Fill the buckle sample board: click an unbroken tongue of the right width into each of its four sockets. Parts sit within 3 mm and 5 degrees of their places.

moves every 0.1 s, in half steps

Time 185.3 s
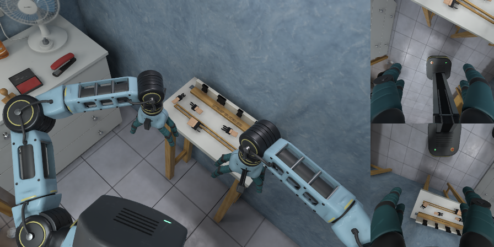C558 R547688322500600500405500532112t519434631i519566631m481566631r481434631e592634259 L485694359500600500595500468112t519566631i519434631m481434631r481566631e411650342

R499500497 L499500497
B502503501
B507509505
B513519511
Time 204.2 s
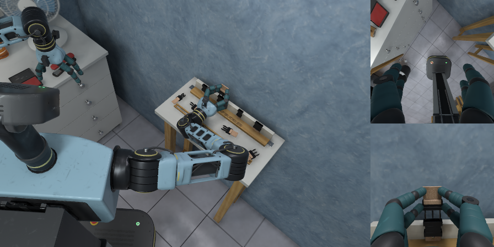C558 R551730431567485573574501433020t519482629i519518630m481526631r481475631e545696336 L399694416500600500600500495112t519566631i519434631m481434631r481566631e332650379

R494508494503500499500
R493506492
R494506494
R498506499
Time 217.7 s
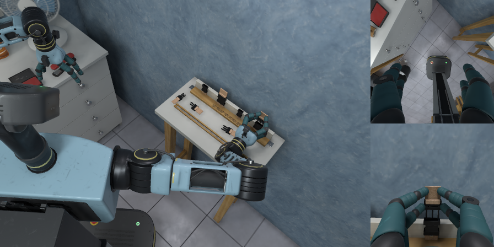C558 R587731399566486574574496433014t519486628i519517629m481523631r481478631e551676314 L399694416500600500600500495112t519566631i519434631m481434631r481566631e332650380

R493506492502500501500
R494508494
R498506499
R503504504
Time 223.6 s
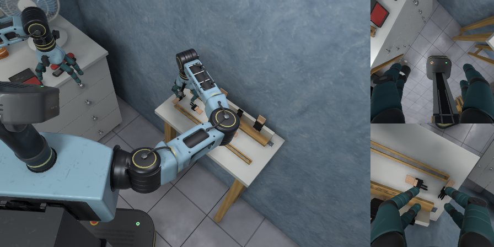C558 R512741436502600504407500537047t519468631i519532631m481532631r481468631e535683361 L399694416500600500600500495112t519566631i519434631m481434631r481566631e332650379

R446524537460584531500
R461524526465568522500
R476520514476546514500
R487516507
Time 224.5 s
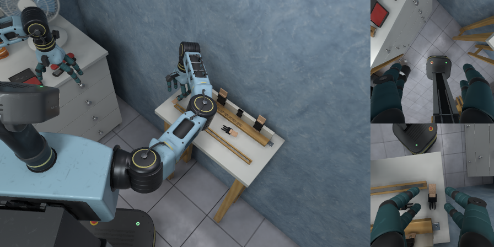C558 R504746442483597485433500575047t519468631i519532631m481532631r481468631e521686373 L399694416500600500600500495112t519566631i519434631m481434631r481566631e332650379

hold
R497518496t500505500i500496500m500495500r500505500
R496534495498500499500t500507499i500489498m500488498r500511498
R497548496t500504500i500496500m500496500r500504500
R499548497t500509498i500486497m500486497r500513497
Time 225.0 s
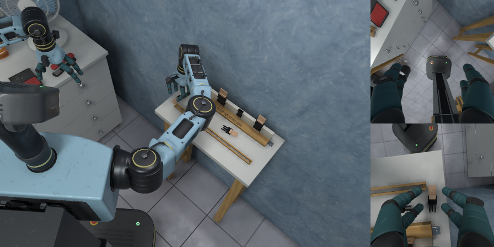C558 R503750441483597484433500574035t519474630i519525630m481525630r481475630e520688374 L399694416500600500600500495112t519566631i519434631m481434631r481566631e332650379

R501540498500500500500t500499501i500502501m500502501r500498501
R499530497
R499520497
hold
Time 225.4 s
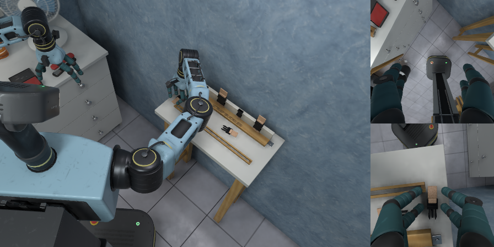C558 R504756441483597484433501574036t519473631i519526631m481525631r481475631e518690374 L399694416500600500600500495112t519566631i519434631m481434631r481566631e332650379

R499506497
R499502497
hold
Rm500502500
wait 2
Rt500505500i500495500m500496500r500504500
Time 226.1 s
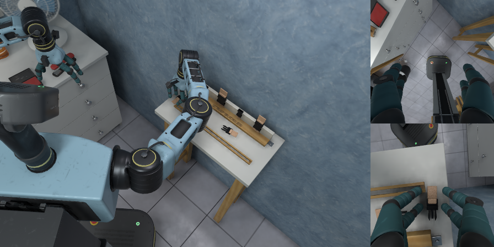C558 R504757442483597484433500574037t519473631i519527631m481526631r481474631e518691374 L399694415500600500600500495112t519566631i519434631m481434631r481566631e332650379

hold
Rt500505500i500495500r500504500
Rt500505500i500495500m500496500r500504500
Rt500505500i500495500m500496500r500504500
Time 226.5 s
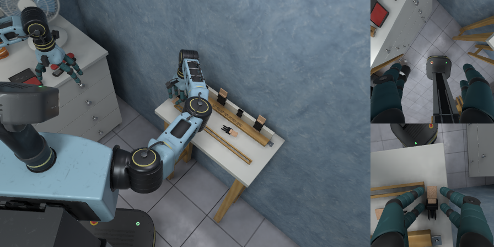C558 R504757442483597484433500574026t519479631i519521631m481524631r481477631e518691374 L399694416500600500600500495112t519566631i519434631m481434631r481566631e332650379

Rm500496500r500504500
Ri500497500m500496500r500504500
Rm500496500r500504500
Rm500496500
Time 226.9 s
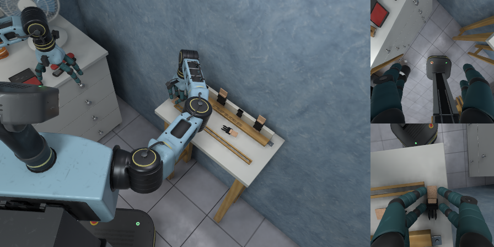C558 R504756442483597484433500574019t519482631i519517631m481521631r481481631e518691374 L399694416500600500600500495112t519566631i519434631m481434631r481566631e332650379

Rt500504499i500495499m500496499r500504499
R501500498501500498500t500508497i500489496m500490497r500510497
R504500502506500494500t499500500i500501500m500497500r500502500
R508498507511500488500t500497501m500497501
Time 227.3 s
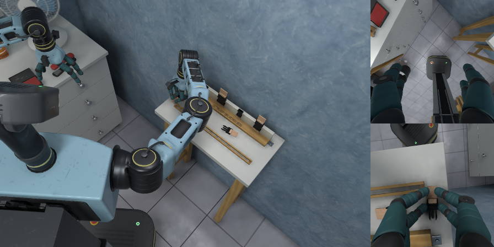C558 R504757442483597485433500574008t519487630i519512629m481519630r481482631e518691374 L399694416500600500600500495112t519566631i519434631m481434631r481566631e332650379

R511498508517500482500i500506502
R512502511520500479500m500496500r500502500
R510504510519500478500r500503500
R509506509517500482500
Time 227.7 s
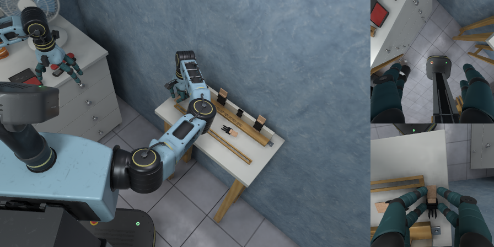C558 R506757444494600494433500574017t519483631i519517631m481518632r481481632e521690372 L399694415500600500600500495112t519566631i519434631m481434631r481566631e332650379

R507506508512500486500m500496499
R504504505509500491500r500504499
Rr500505499
R501502498m500496499
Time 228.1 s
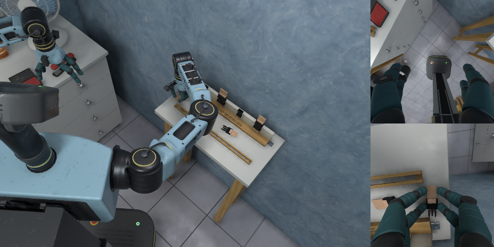C558 R507757445500600500433500574017t519483631i519517631m481518632r481481632e523690371 L399694415500600500600500495112t519566631i519434631m481434631r481566631e332650379

R501502498
Rr500506498
Rt499500500
Rm500495498
Rt500505500i500495500m500497499r500503499
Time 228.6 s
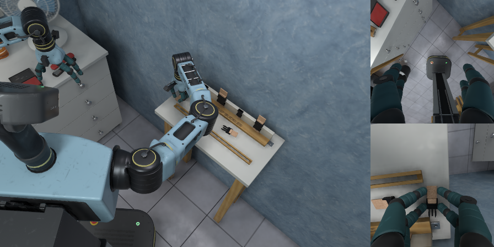C558 R507758445500600500433500574017t518483631i519517631m481518631r481482632e523690371 L399694415500600500600500495112t519566631i519434631m481434631r481566631e332650379

Rm500498499r500502499
Rt501500500i500495500m500499500
Rt500506497i500491496m500489496r500511496
Rt500517492i500475487m500472487r500528487
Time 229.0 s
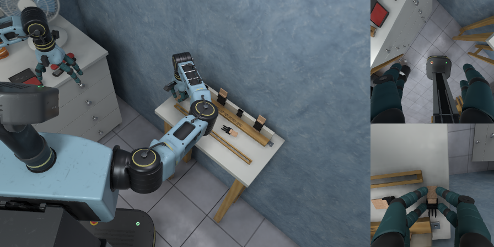C558 R507758445500600500433500574011t519486631i519513631m481518631r481482631e523690371 L399694416500600500600500495112t519566631i519434631m481434631r481566631e332650379

Rt500527484i500463474m500459473r500541474
Rt500525485i500465473m500457470r500543470
Rr500543470
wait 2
R505484496501496498500
R509464491503488495500
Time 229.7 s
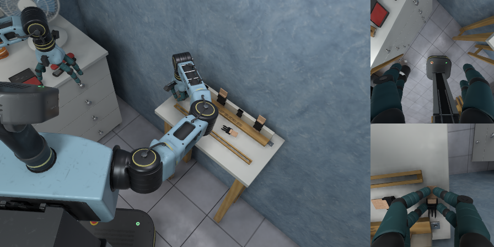C558 R507757445500600500433500574003t519490629i519509629m481516631r481483631e523690371 L399694416500600500600500495112t519566631i519434631m481434631r481566631e332650379

R522444485512464486500e540472472
R534434475519440474500e558462456
R549432465524416461500
R560436457524400452500
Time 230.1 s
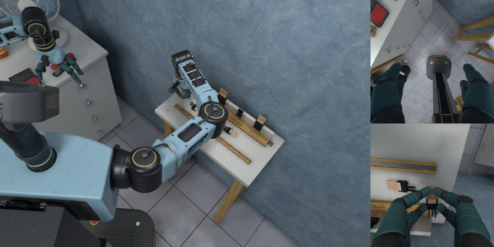C558 R512748443511599510416503555003t519490629i519509629m481516631r481483631e531685365 L399694416500600500600500495112t519566631i519434631m481434631r481566631e332650379

R568442455520394443500
R571448454515392435500
R573454453511396426500
R574458452505400421500
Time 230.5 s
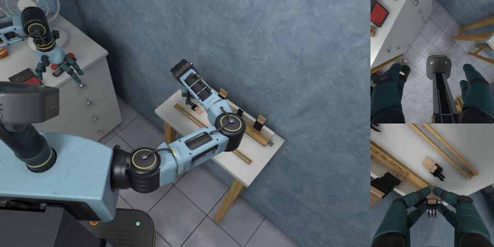C558 R524740437530590532405531503003t519490629i519509629m481516631r481483631e542681351 L399694416500600500600500495112t519566631i519434631m481434631r481566631e332650379

R576462453499406413500
R577466451495410409500
R578470454489416403500
R578472454485422398500
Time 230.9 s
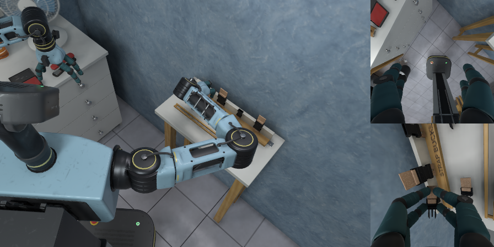C558 R536734430548571552439569461003t519490629i519509629m481516631r481483631e548678337 L399694416500600500600500495112t519566631i519434631m481434631r481566631e332650379

R578476454481430392500
R578478454479436388500
R577482455476446385500
R577484455474454381500
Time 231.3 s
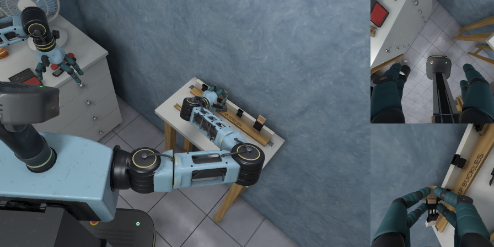C558 R549730423561545565504581441003t519490629i519509629m481516631r481483631e550678325 L399694416500600500600500495112t519566631i519434631m481434631r481566631e332650380

R576488457470462379500
R574494461469470376500
R569498465467480377500
R565504469469488381500
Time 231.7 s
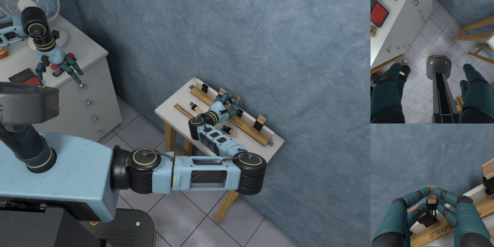C558 R561728417567514573559548436003t519490629i519509629m481516631r481483631e551678319 L399694416500600500600500495112t519566631i519434631m481434631r481566631e332650380

R552508476474496397500
R539512483480500416500
R524510490487502445500
R512508495492502468500
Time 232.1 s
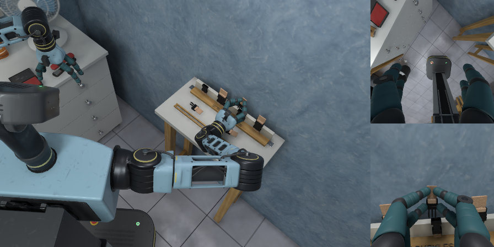C558 R568729415567490574574506433003t519490629i519509629m481516631r481483631e550681323 L399694416500600500600500495112t519566631i519434631m481434631r481566631e332650380

R504504497
Ri500464472
hold
hold
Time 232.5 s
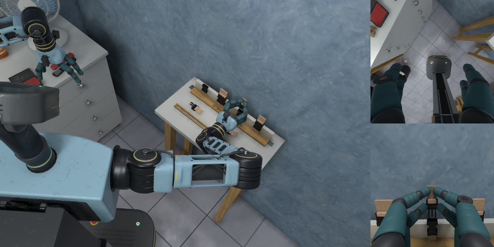C558 R569730414567487573574500433003t519490629i519509629m481516631r481483631e550682324 L399694416500600500600500495112t519566631i519434631m481434631r481566631e332650380

hold
R498502499
R498508499501500498500
R498510499
R494508494
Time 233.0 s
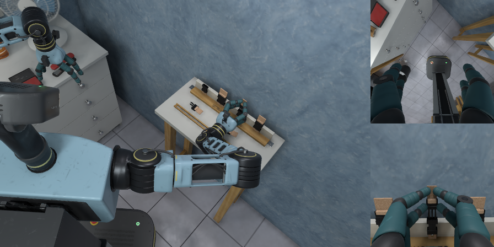C558 R569731415567487573574500433003t519490629i519509629m481516631r481483631e550682325 L399694416500600500600500495112t519566631i519434631m481434631r481566631e332650380

R493506492503500499500
R493506492
R496506495
R500506500
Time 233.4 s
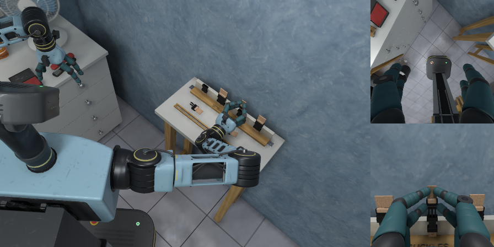C558 R569732414566485573574500433003t519490629i519509629m481516631r481483631e550683325 L399694416500600500600500495112t519566631i519434631m481434631r481566631e332650380

R503504504
R504504505
R504506505
R503510504
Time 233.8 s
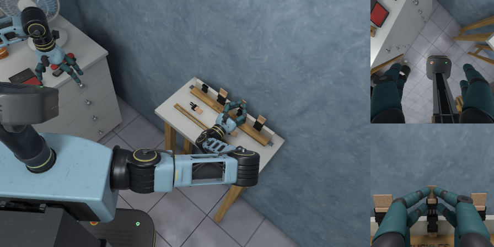C558 R569733415566486573574500433003t519490629i519509629m481516631r481483631e550684326 L399694415500600500600500495112t519566631i519434631m481434631r481566631e332650380

R500510500
R497512496
R497512496
R497514496
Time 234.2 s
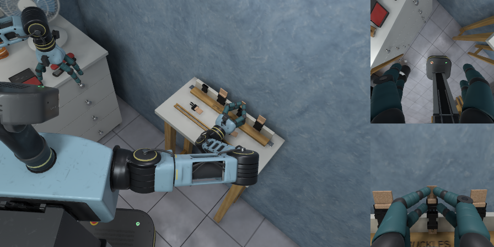C558 R569735415567486573574500433003t519490629i519509629m481516631r481483631e549684327 L399694416500600500600500495112t519566631i519434631m481434631r481566631e332650380

R497514496
R497512496
R497512496
R497512496
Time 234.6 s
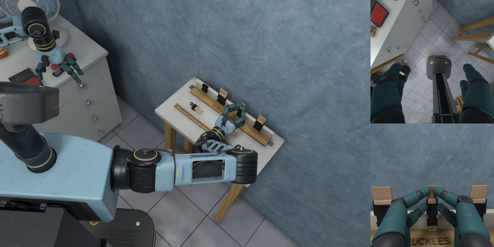C558 R569737414567486573574500433003t519490629i519509629m481516631r481483631e549685328 L399694416500600500600500495112t519566631i519434631m481434631r481566631e332650380

R496516498
R496520498
R498524499i500464470m500458471
R498526499496498503500
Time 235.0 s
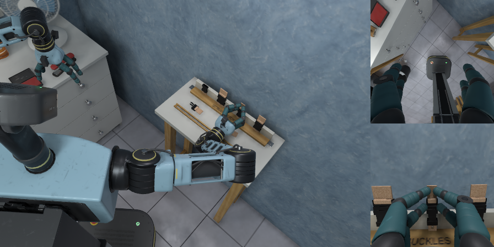C558 R569737414567484573574501433003t519490629i519509629m481516631r481483631e549687330 L398694415500600500600500495112t519566631i519434631m481434631r481566631e332650380

R498530499494498503500i500464472m500458470
R504502502500500500500
hold
hold
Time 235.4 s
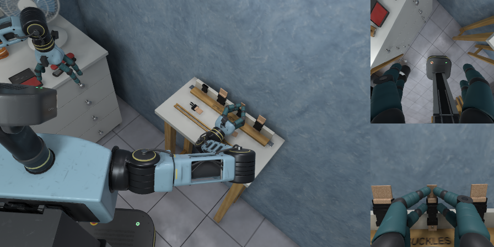C558 R569737415567484573574501433003t519490629i519509629m481516631r481483631e549687330 L398694415500600500600500495112t519566631i519434631m481434631r481566631e332650380

hold
hold
hold
R503494499
R503490499
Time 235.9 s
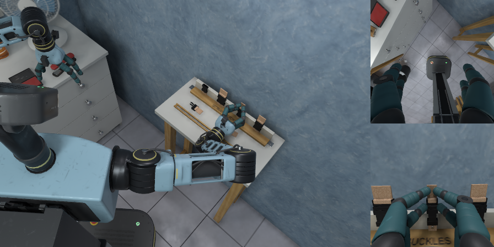C558 R569737415567484573574501433003t519490629i519509629m481516631r481483631e549687329 L398694415500600500600500495112t519566631i519434631m481434631r481566631e332650380

R503488499
hold
hold
hold
R501490498t500519489i500471481m500466480r500534480
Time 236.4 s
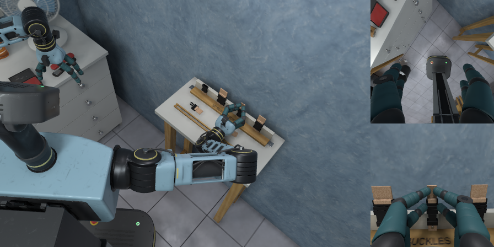C558 R569737414566485573574501433003t519490629i519509629m481516631r481483631e549686328 L399694416500600500600500495112t519566631i519434631m481434631r481566631e332650379

R497488496t500507497i500489495m500487495r500513495
R491484488500500504500t500499500i500501500m500501500r500499500
R481480476500500513500t500497500i500503500m500503500r500497500
R476478464496500532500t500494500i500506500m500505500r500495500
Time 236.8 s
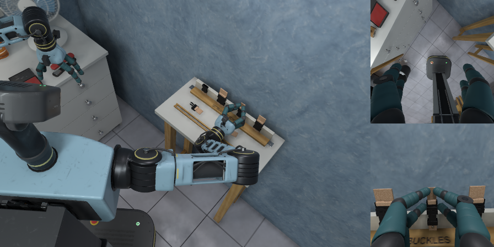C558 R568735413567488573574503433005t519488629i519510629m481519631r481481631e549684327 L399694416500600500600500495112t519566631i519434631m481434631r481566631e332650379

R473482458492502553500t500486502i500516502m500512500r500488500
R475488462489504571500t500487502i500515502m500509500r500492500
R480492466487508582500t500490501i500512501m500506500r500495500
R484494471486512588500t500495500i500507500
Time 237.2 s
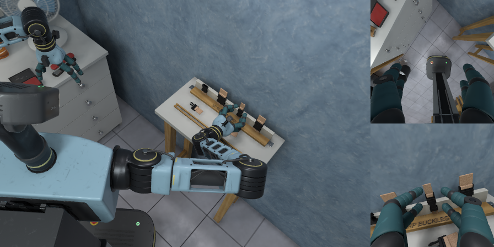C558 R565735407569517571566525430034t518475631i519525631m481528631r481472631e551677316 L399694416500600500600500495112t519566631i519434631m481434631r481566631e332650380

R487496474483518589500t500497500
R489498478483522589500i500502500
R490500481482528588500
R493502483481534585500
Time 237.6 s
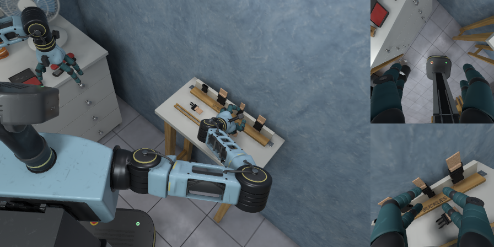C558 R564736403560554559540544420038t518473631i519527631m481528631r481472631e550670306 L399694415500600500600500495112t519566631i519434631m481434631r481566631e332650380

R497504485477538583500e498500495
R498508487476544582500e502510508
R500512488473546579500
R500516491469550574500
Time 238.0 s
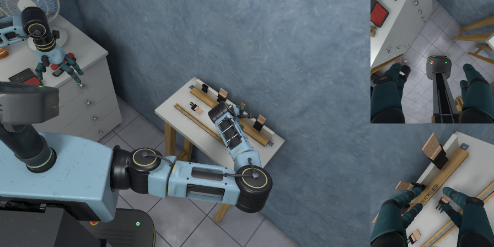C558 R564738401542582538500542409039t518472631i519527631m481528631r481472631e550670306 L399694416500600500600500495112t519566631i519434631m481434631r481566631e332650380

R499520493465552572500
R500522496462554566500
R499526497461554559500
R501528498464548549500
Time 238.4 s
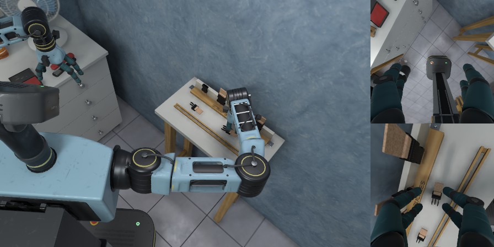C558 R564742400517598512463517409039t518472631i519527631m481528631r481472631e551673316 L399694416500600500600500495112t519566631i519434631m481434631r481566631e332650380

R499528497469538536500
R499522497480524523500
R497516496489514512500
R497508496495506504500
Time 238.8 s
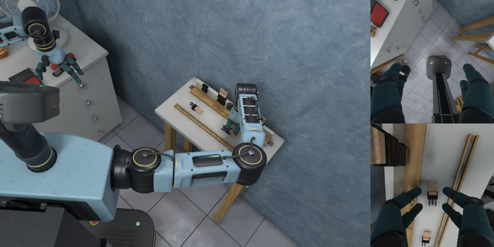C558 R564746399504600499449501414039t518472631i519527631m481528631r481472631e550676325 L399694416500600500600500495112t519566631i519434631m481434631r481566631e332650379

hold
hold
R498498499
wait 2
R496518498
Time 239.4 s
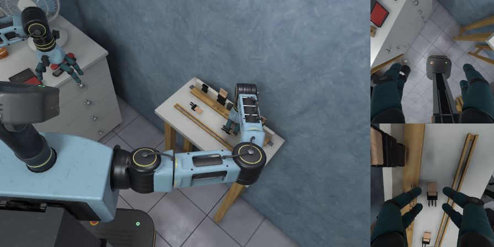C558 R564747399504600499449501414039t518472631i519527631m481528631r481472631e550676326 L399694416500600500600500495112t519566631i519434631m481434631r481566631e332650380

R495538497498500499500
R494550499
R494550499
R496540498
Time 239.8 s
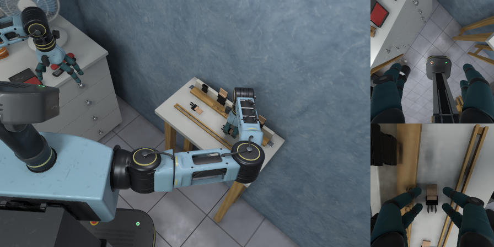C558 R564754400504600498448500414039t518472631i519527631m481528631r481472631e550678328 L399694416500600500600500495112t519566631i519434631m481434631r481566631e332650380

R496530498
R496518498
R496512498
hold
